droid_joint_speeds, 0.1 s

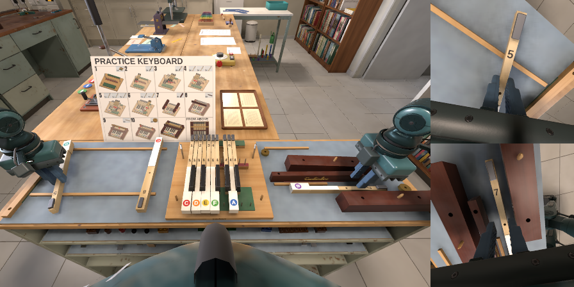R joints 101 77 -113 109 89 -78 -59, 397 -392 70, 0 0 -100, -100 0 0, 21. L joints 58 78 -67 96 82 -82 40, 414 455 44, 0 0 -100, -37 93 0, 11. Torso joints 359. Base. Head 0 45. Camera 111 0 489, 71 0 -70, 0 -100 0

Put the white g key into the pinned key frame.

[0.00, 0.00, 0.00, 0.00, 0.00, 0.00, 0.00, 0.81, 0.25, 0.05, 0.20, 0.18, 0.12, -0.44, -0.07, 1.00, 0.000, 0.000, 0.000, 0.00, 0.00, 0.00]
